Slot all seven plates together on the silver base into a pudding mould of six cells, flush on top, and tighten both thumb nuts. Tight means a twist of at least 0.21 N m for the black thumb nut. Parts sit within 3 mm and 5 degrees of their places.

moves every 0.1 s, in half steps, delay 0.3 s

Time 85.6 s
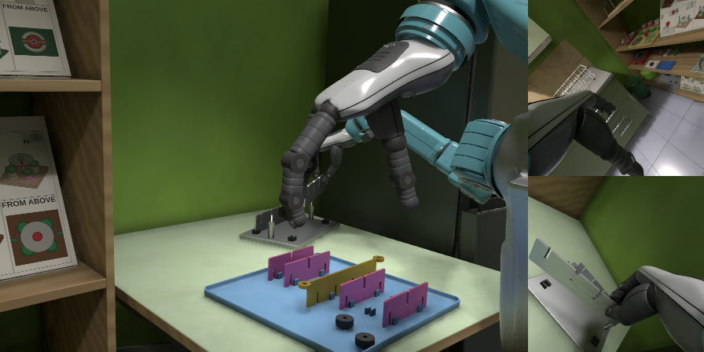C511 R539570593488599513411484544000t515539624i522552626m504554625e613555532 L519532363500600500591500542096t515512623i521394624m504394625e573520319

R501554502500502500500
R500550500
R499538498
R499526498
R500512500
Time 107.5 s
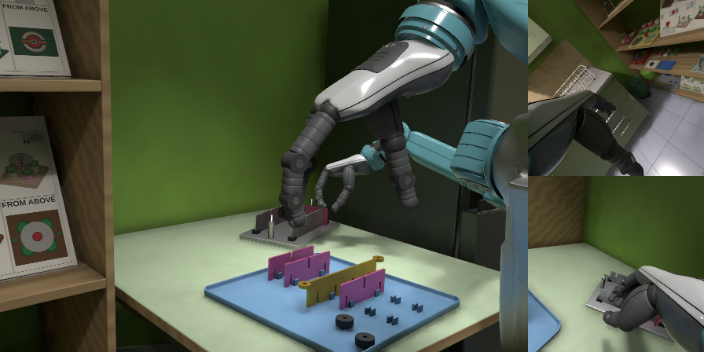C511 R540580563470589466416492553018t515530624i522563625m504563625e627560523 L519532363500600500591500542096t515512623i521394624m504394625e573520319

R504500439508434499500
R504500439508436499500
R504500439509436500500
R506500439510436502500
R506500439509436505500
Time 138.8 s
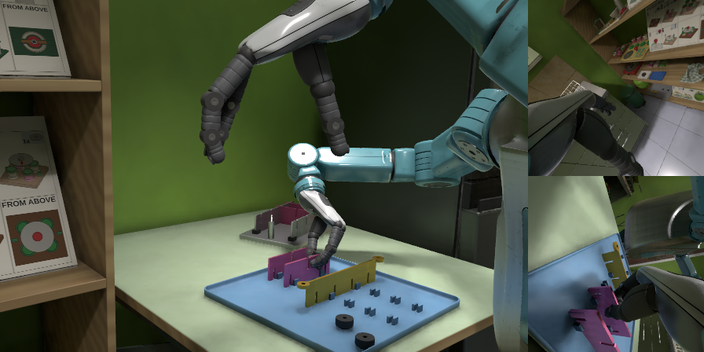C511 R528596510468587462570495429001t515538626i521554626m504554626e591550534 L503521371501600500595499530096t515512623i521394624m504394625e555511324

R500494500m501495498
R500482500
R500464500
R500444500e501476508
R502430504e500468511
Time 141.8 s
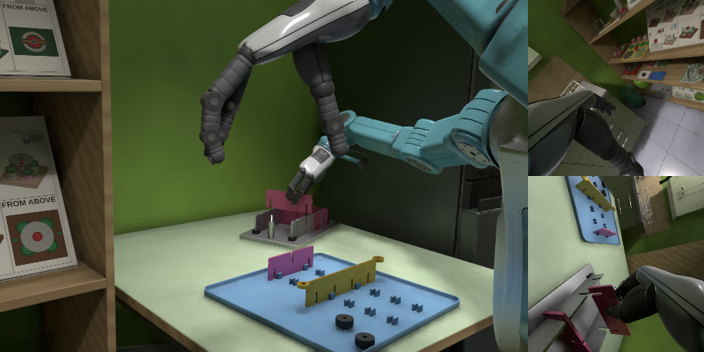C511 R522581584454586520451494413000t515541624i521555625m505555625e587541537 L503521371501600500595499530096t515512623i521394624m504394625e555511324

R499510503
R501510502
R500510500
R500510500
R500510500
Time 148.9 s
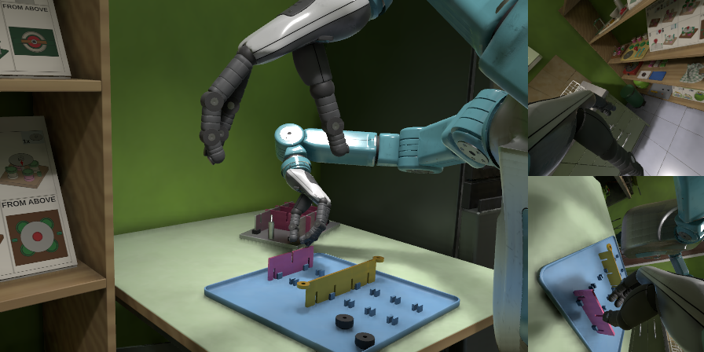C511 R521586519468587462571495430018t515530625i521563625m505563625e583543536 L503521371501600500595499530096t515512623i521394624m504394625e555511324

R500534500
R500526500498500501500
hold
hold
R500500500
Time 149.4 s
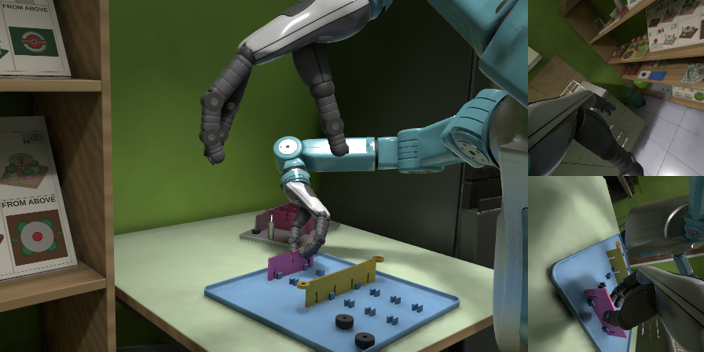C511 R521593519468587462571495430018t515530625i521563625m505563625e583544536 L503521371501600500595499530096t515512623i521394624m504394625e555511324

hold
Rt500505500i500497500m500497500
Rt500507500i500495500m500495500
Rt500507500i500495500m500495500
Rt500507500i500495500m500495500
Rt500506500i500495500m500495500
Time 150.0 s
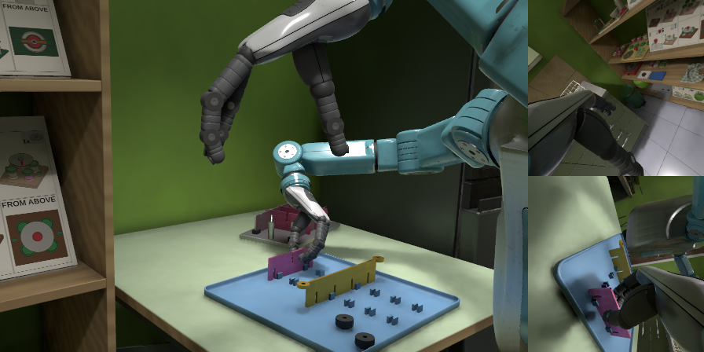C511 R521596519468586461571495430015t515532625i521562625m505562625e582544536 L503521371501600500595499530096t515512623i521394624m504394625e555511324

Rt500506499i500495500m499495500
R500498500t500503499i500494500m500499500
R500490500t500506498i500498499m500499499
R500474500t501511496i499495497m500497498
R500452500t502516494i499493496m500495497
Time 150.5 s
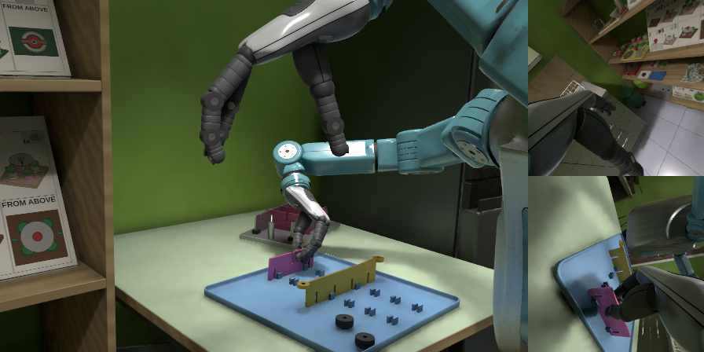C511 R521596519468586461571495430001t515539625i521555626m504555626e582544536 L503521371501600500595499530096t515512623i521394624m504394625e555511324

R500434500i499492496e502488504
R498426505500504500500e502486504
R497432514500510500500i499491497e503490503
R498450536500526500500m500495498e514494503
R497472558499542498500e523492503
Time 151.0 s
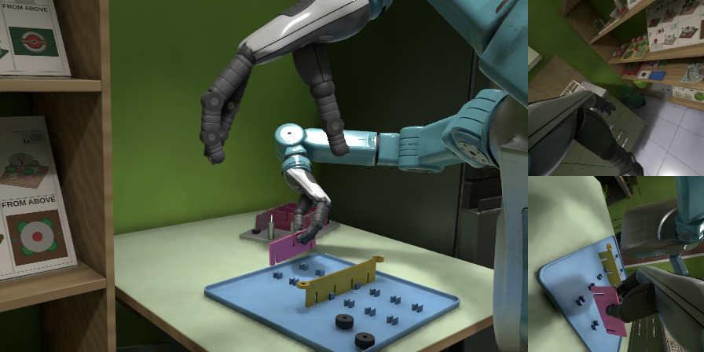C511 R521584519467586461571495429000t515541624i521555625m504556625e583543536 L503521371501600500595499530096t515512623i521394624m504394625e555511324

R496488576500556500500e531498502
R494496586500562500500t501513495e532502499
R493500588500566500500
R493500588500566500500
R493500588502566499500
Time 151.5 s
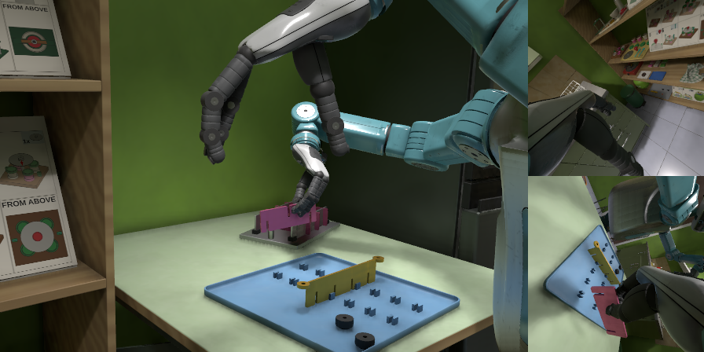C511 R519575534456586475542495409000t515541624i521555626m504556625e588541537 L503521371501600500595499530096t515512623i521394624m504394625e555511324

R493500588502564499500
R492502586503564501500
R490504583501562502500
R492514567501550502500
R494526546502534499500
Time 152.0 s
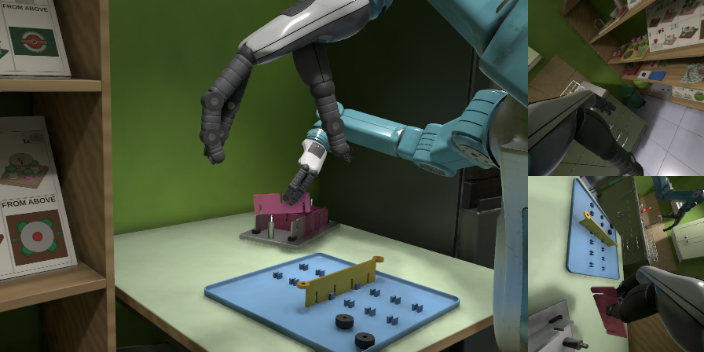C511 R517575559450587504483495402000t515541624i521555626m504555625e593543536 L503521371501600500595499530096t515512623i521394624m504394625e555511324

R498528525502518499500
R498522510
R498514501
hold
hold
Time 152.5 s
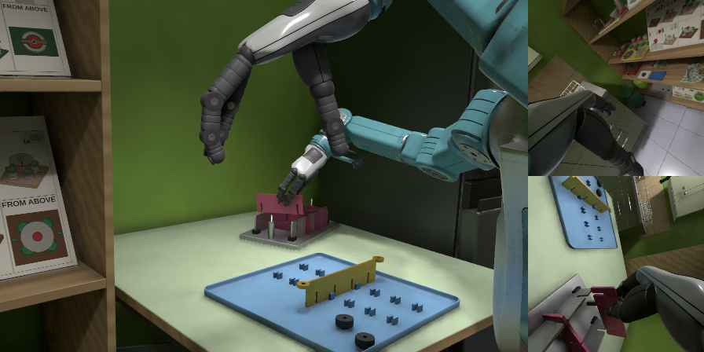C511 R516580573454587520451495413000t515541624i521555626m504555625e595545535 L503521371501600500595499530096t515512623i521394624m504394625e555511324

Rt500513495m501495497
R502498499501502502500
R502500499503500507500
R501502502505498511500
R501504502506498513500
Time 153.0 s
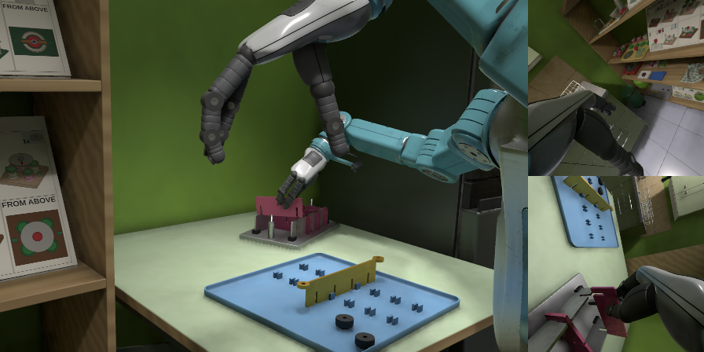C511 R516581573454587521451495413000t515541624i521555626m504555625e595546535 L503521371501600500595499530096t515512623i521394624m504394625e555511324

R501504502504498514500
R502506499
R500510500502500504500
R500510500
R500510500500500500500
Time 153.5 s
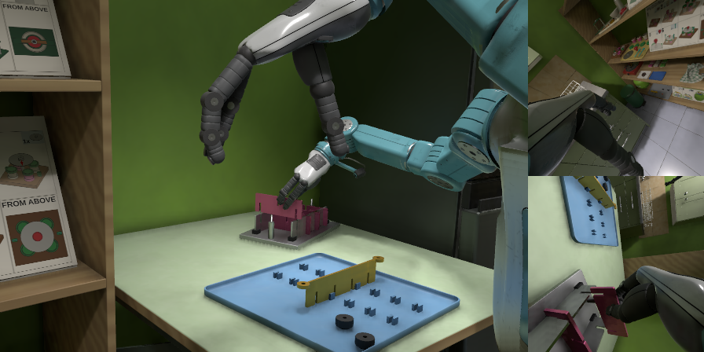C511 R516581573446581523453493412000t515541624i521555626m504555625e598549534 L503521371501600500595499530096t515512623i521394624m504394625e555511324

R500512500
R500512500
R500510500
R500510500
R500512500
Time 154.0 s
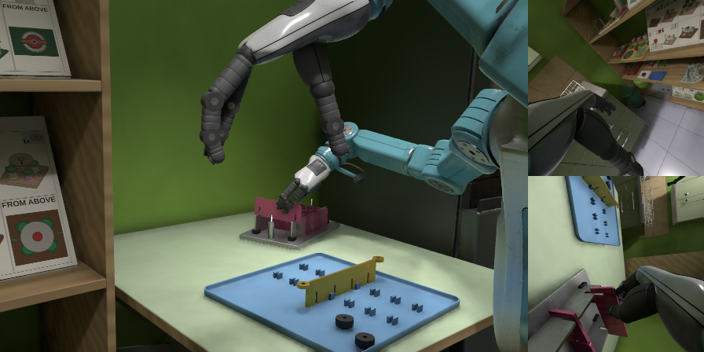C511 R516584573445580523453493412000t515541624i521555625m504555625e598551533 L503521371501600500595499530096t515512623i521394624m504394625e555511324

R502510499
R502506499
R500502500
hold
hold
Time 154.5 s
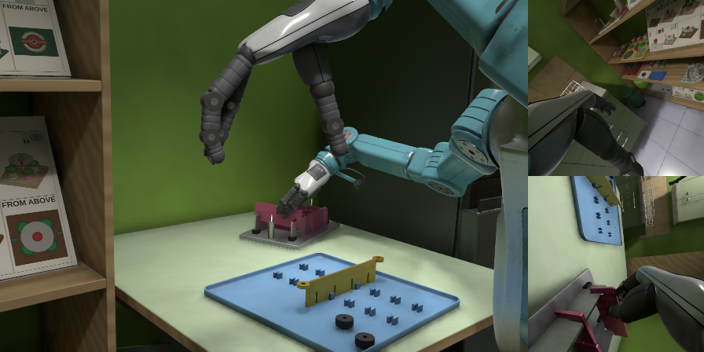C511 R516587573445580523453493412000t515541624i521555625m504555625e598552533 L503521371501600500595499530096t515512623i521394624m504394625e555511324

hold
R498500501497500499500t501512496i500490496m500495498
R498502501497502499500
R498506501497502499500
R500510500
R500510500
R500512500
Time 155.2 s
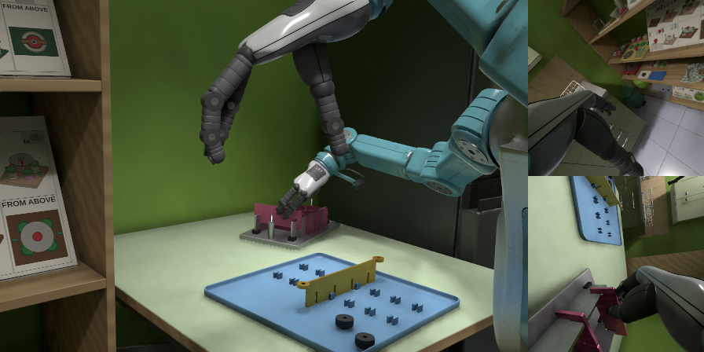C511 R516587573446581523453493412000t515541624i521554625m504556625e597552533 L503521371501600500595499530096t515512623i521394624m504394625e555511324

R500512500e501498502
R499514503
R498498501
hold
R500494500
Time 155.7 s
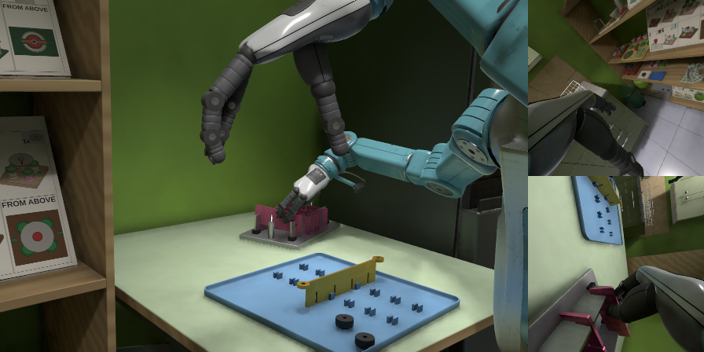C511 R516590573446581522452492413000t515540625i522554625m504555625e597553532 L503521371501600500595499530096t515512623i521394624m504394625e555511324

hold
hold
hold
hold
R500498500
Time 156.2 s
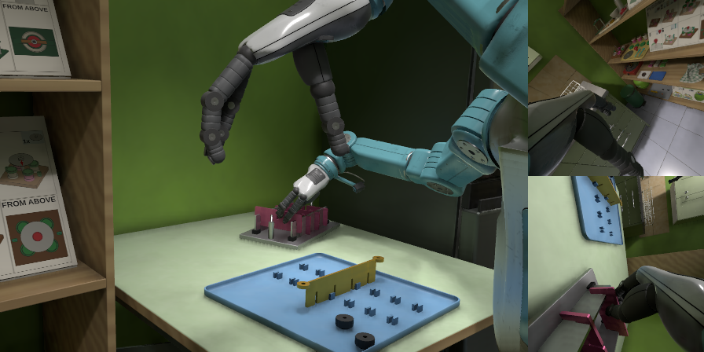C511 R516590573446581522452492413000t515540625i522554625m504555625e597552533 L503521371501600500595499530096t515512623i521394624m504394625e555511324

hold
R498504501
R498508501
R500510500498500501500
R500510500
R500510500
R500510500
R500510500498502501500
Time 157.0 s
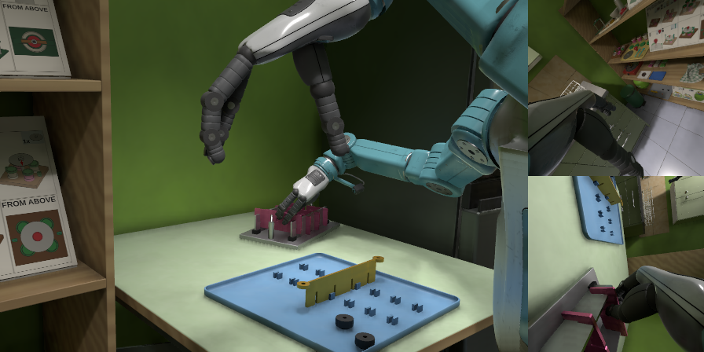C511 R516591573446581522452492413000t515540625i522554625m504555625e596553533 L503521371501600500595499530096t515512623i521394624m504394625e555511324

R500510500
R500510500
R500508500
R500500500
hold
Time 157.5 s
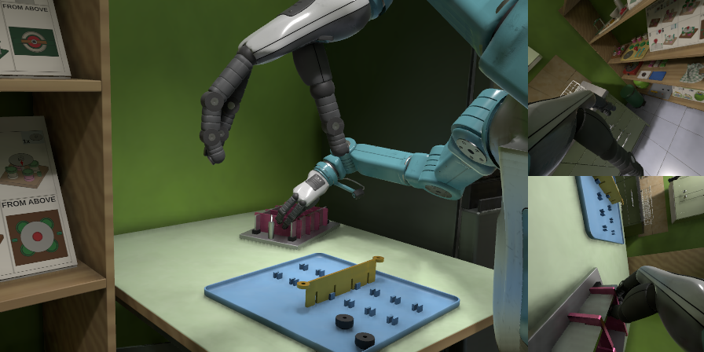C511 R516593573446581521451490413000t515540625i522554625m504555625e596554532 L503521371501600500595499530096t515512623i521394624m504394625e555511324

hold
hold
hold
hold
hold
